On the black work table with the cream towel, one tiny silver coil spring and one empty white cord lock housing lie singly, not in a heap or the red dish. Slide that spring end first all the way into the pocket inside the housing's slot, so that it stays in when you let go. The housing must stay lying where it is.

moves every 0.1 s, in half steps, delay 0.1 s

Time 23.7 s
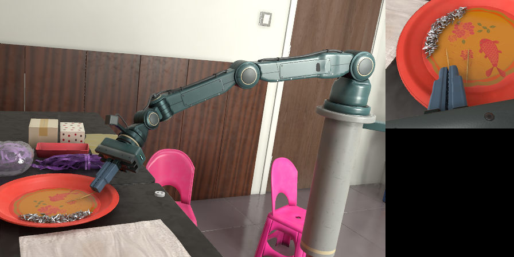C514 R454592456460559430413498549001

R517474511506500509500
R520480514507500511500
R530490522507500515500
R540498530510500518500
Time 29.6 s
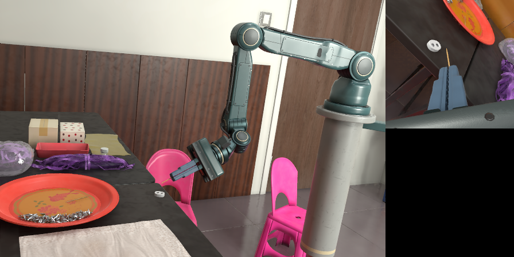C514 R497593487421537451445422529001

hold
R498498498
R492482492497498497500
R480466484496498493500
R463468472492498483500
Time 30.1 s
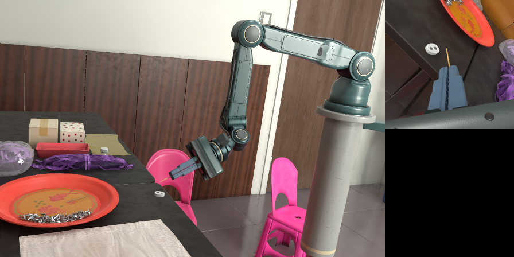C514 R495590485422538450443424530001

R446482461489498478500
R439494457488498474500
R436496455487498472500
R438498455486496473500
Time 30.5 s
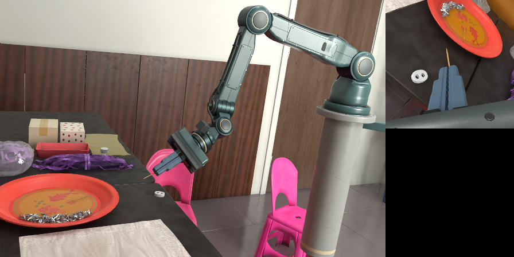C514 R482588476431547445430438535001

R438498455486496474500
R438500455488496474500
R440500454488498474500
R440500454488498474500
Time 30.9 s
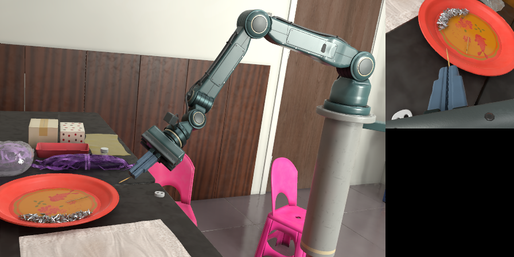C514 R469587467442553438419456538001

R441500456488496474500
R451500464491496477500
R458504471492498483500
R463504474493498485500
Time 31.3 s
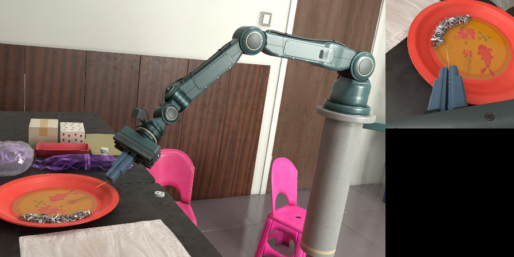C514 R458588459453557433412473539001

R470514478493498485500
R480526486493498489500
R488538492496500491500
R491536498497500495500
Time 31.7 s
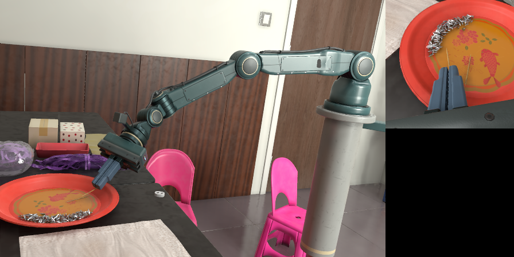C514 R454593455459559430409483539001

R496528501
R500516500
R500504498500500500510
R500502500500500500508
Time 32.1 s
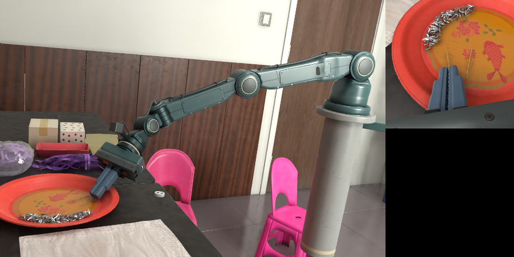C514 R453597455460559430409484539001

hold
R498498500
hold
hold
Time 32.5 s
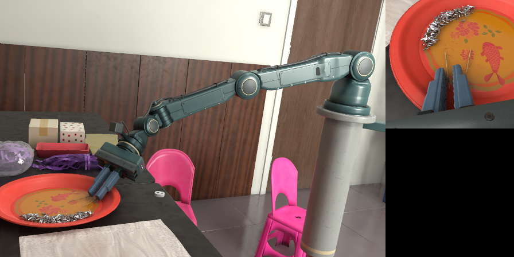C514 R453597455460559430409484539008

hold
hold
hold
R500494500
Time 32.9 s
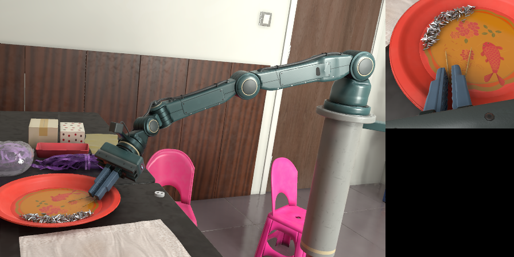C514 R453597455460559430409484539008

R498486500500502500500
R492486502499512494500
R485492506495524489500
R481496506493532487500
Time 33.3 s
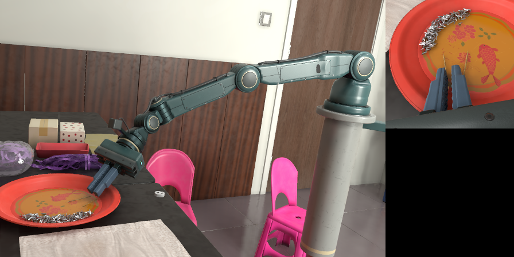C514 R452595456456559433412488547008

R479496507491534490500
R481498506491532490500
R481500506491530490500
R489500505494518493500
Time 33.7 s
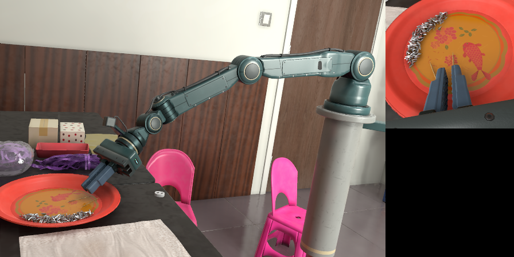C514 R447594457446559440425499567008

R496500501
hold
hold
hold
R502504500500502500500
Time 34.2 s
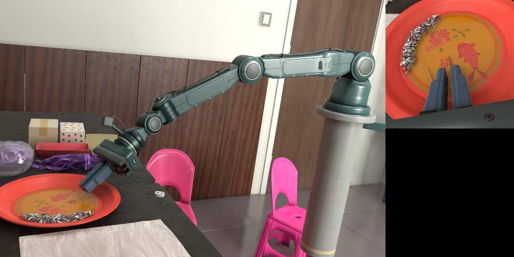C514 R447594457445559441427500569008

R502510498500504500500
R501512496500504500500
R502512498500504500500
R500510500
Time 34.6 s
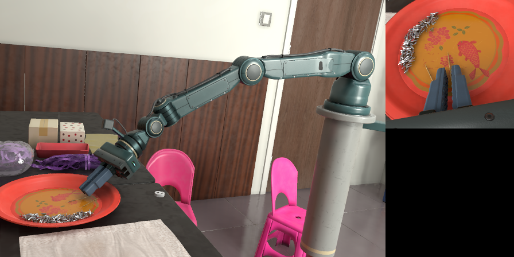C514 R447596457443559443429500571008

R500508500
R500508500
R500508500
R500500500
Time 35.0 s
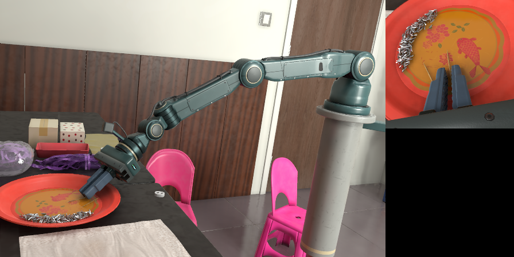C514 R447598457443559443429500571008

hold
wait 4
R500500500500500500497
hold
hold
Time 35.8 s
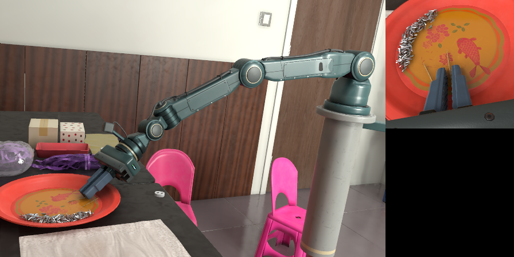C514 R447598457443559443429500571007

hold
hold
hold
R500498500502498502500
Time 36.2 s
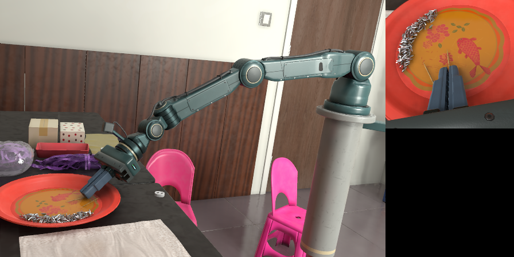C514 R447598457443559443429500571001

R502494500503494503500
R504494499506484507500
R506496501509476510500
R508500500511472512500
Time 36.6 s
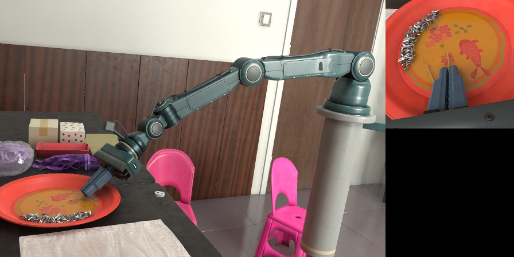C514 R448597457445559441424495565002

R508500498511470514500
R506502501509474512500
R506504501504480509500
R504502499501490506500
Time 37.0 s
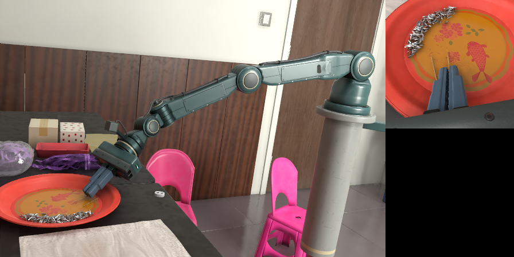C514 R449597457452559435414484548002

R502502500500496502506
hold
hold
hold
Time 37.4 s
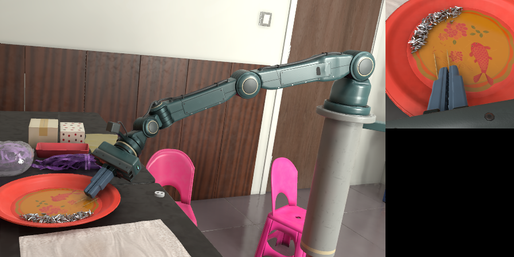C514 R450597457454558433413482545005

hold
hold
R500480500503502497500
R500462500507502494535
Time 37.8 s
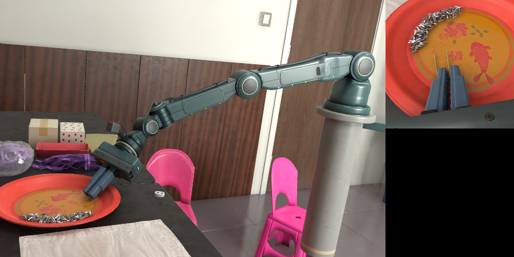C514 R450597457454559434413482545005

R502452502510504490500
R509458504514508482500
R513456505518510480500
R521460510517510478500
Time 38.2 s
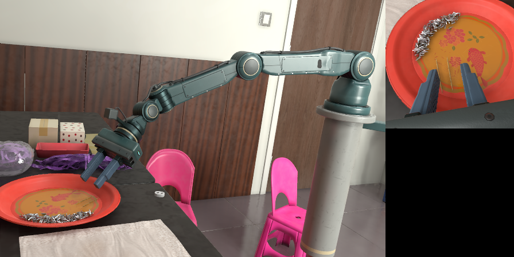C514 R451588457457568441413487548040

R525462513517510478500
R528464514518510480500
R530466514516510480500
R530468516515510478500
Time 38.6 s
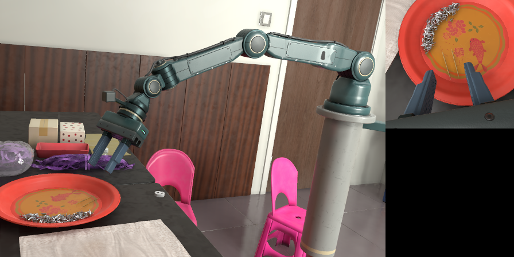C514 R456580460465581453415493553040

R528470514515510478500
R525472513514510482500
R516482509508506490500
R505494505503502495500
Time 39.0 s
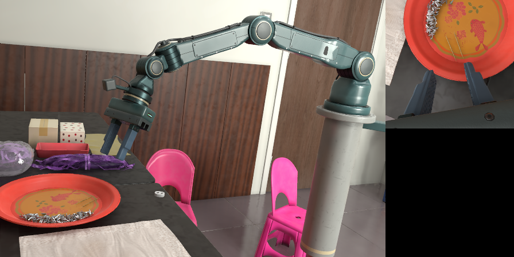C514 R462573463473589464419499559040

R500500502
hold
hold
hold
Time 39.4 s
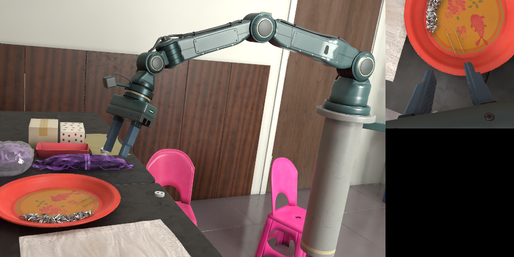C514 R462573463474590465419500559040

hold
hold
hold
hold
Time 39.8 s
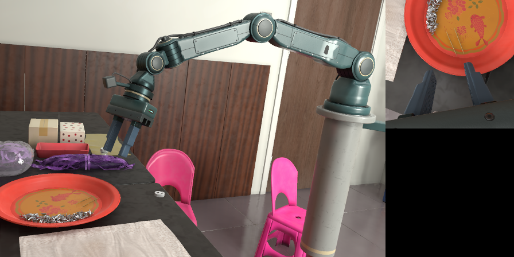C514 R462573463474590465419500559040

hold
hold
hold
hold
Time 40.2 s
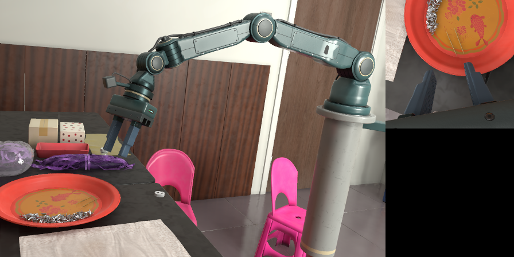C514 R462573463474590465419500559040

done
